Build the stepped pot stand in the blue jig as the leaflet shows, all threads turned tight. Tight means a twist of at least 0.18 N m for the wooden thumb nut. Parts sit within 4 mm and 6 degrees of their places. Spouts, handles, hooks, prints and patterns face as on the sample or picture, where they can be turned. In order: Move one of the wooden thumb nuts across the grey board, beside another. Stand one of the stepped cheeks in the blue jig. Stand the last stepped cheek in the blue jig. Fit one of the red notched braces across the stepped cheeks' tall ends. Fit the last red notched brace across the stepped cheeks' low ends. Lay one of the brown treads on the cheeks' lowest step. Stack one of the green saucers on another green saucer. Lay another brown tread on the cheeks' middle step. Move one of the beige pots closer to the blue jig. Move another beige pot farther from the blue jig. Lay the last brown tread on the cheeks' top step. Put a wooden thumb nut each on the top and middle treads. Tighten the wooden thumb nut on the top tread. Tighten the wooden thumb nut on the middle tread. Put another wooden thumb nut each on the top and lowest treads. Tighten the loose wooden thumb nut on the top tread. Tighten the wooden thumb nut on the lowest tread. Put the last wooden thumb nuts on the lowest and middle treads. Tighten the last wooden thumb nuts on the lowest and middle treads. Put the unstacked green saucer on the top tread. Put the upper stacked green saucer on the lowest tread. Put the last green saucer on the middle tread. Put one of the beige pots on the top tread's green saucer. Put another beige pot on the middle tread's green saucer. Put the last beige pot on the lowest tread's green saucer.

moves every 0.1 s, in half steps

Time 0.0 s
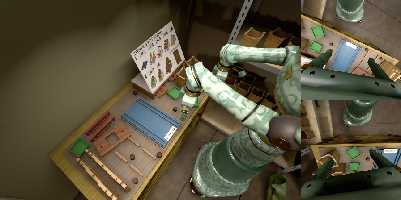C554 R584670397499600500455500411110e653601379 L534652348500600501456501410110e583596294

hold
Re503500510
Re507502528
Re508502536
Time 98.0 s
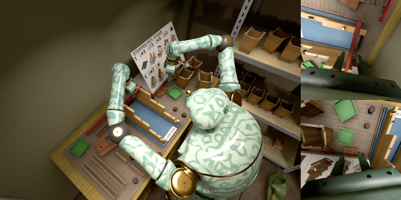C554 R524683425500600500469500405041e595634440 L463685396509599511421501561036e460654322

L498492498
L492484496
L471480485500500502500
L445482471498500502500
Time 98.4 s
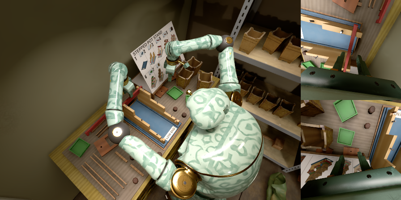C554 R524683425500600500469500405041e595634440 L459682394509599510421500562036e460653321

L424492462496500502500
L416502460496500504500
L412508458496500506500
L412510456496500506500
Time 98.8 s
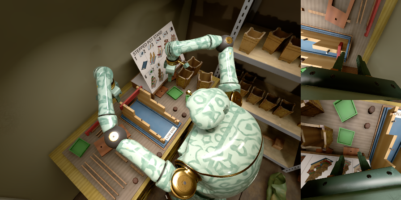C554 R524683425500600500469500405041e595634440 L441683385506600508421500561036e457653316

L412510456496500504500
L412512458496500504500
L414520460496500504500
L418530460496500506500
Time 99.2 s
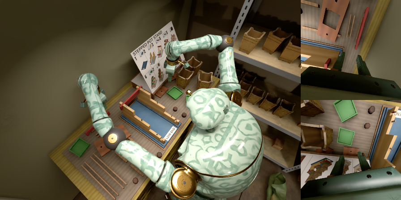C554 R524683425500600500469500405041e595634440 L422687376504600505421501562036e456655315

L426544464496500506500
L434560469496500506500
L451574477
L467580484498500504500
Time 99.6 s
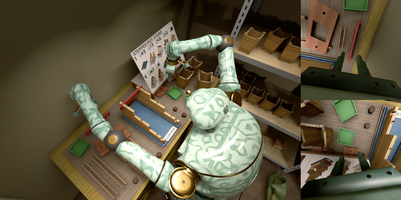C554 R524684425500600500469500405041e595634440 L409700370502600502421500562036e455660316

L480572491498500504500
L490558495498500504500
L498536498
L500516500
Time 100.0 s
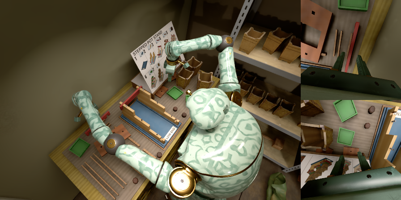C554 R524683425500600500469500405041e595634440 L407711370500600501421499562036e453668314

L502506500
L502500500
hold
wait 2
L502504500
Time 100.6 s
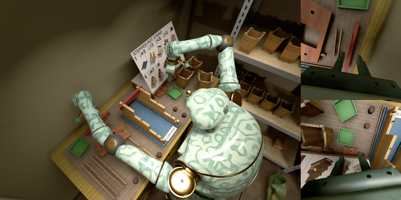C554 R524683425500600500469500405041e595634440 L407712370500600501421499562036e453668314

L502512498
L500528498500498500500
L500542500
L502546500
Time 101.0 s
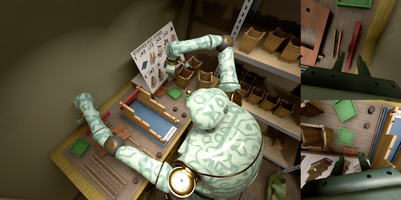C554 R524683425500600500469500405041e595634440 L407717370500600501421499561036e453671313

L502538500
L502526498
L500514498
L500506500
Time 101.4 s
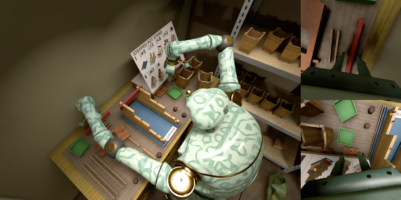C554 R524683425500600500469500405041e595634440 L407724370500600501421499561036e452675313

hold
hold
L502498498500500500464
hold
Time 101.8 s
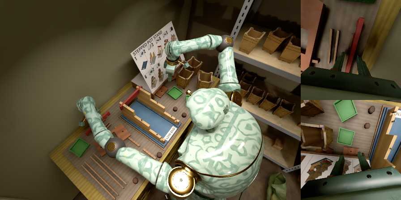C554 R524683425500600500469500405041e595634440 L407724370500600501421499561036e453675313

hold
hold
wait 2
L500490500
L502480498
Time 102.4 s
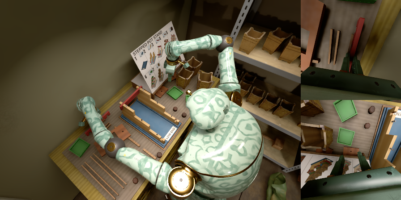C554 R524684425500600500469500405041e595634440 L407723370500600501421499561009e453675313

L506466496
L510454491
L521436483e482470463
L531420474
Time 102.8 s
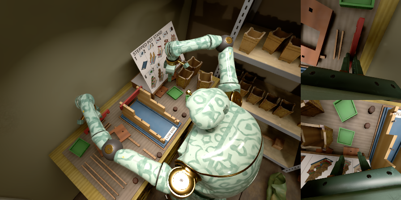C554 R524684425500600500469500405041e595634440 L410714368499600501421499561009e450671308

L540410468
L544400466
L544400464
L546400464
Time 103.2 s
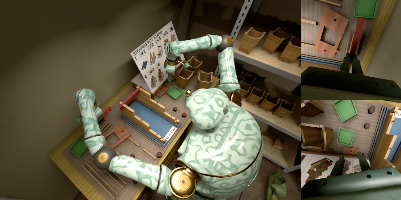C554 R524683425500600500469500405041e595634440 L417697362499600501421499561009e447661297

L550404466
L556408467
L572420470
L588436472
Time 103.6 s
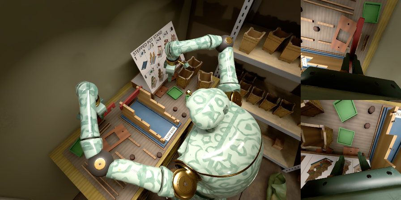C554 R524684425500600500469500405041e595634440 L430676354499600501421499561009e448647289

L601466479
L609492487
L612514494
L608528499
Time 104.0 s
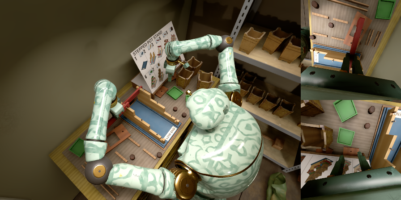C554 R524684425500600500469500405041e595634440 L452673351499600501421499561009e449641282

L610538502
L606540501
L608540501e499510526
L608540503e502508538
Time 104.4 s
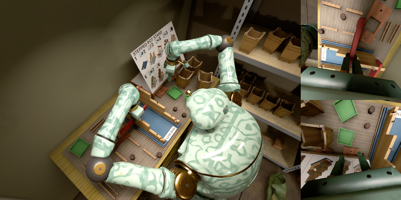C554 R524683425500600500469500405041e595634440 L474681352499600500421499561009e450641285

L608542503
L606540503
L608540503
L606540503502502498500
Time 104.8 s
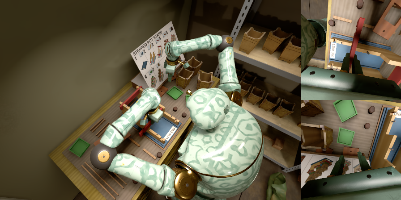C554 R524684425500600500469500405041e595634440 L494689352499600500421500561009e452641296

L604542503
L598544503
L576546502
L552546501
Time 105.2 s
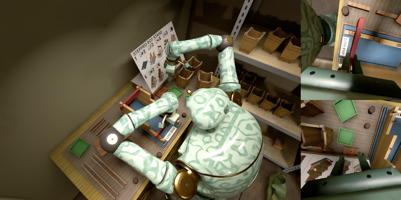C554 R524683425500600500469500405041e595634440 L516700353500600500421499562009e458641310

L528534501
L510516501
L502506500
hold
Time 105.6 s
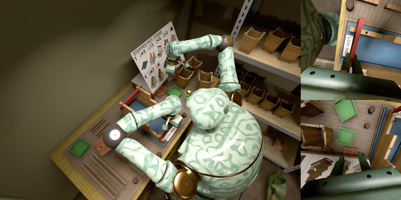C554 R524683425500600500469500405041e595634440 L519705353500600501421500562009e458644313

hold
hold
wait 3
L500504498
L502508498500498500500
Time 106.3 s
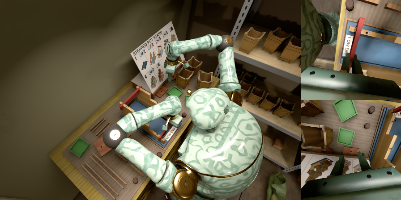C554 R524683425500600500469500405041e595634440 L519706353500600501421500562009e458644314

L502512498
L502516498
L502520498
L502522500e497524510
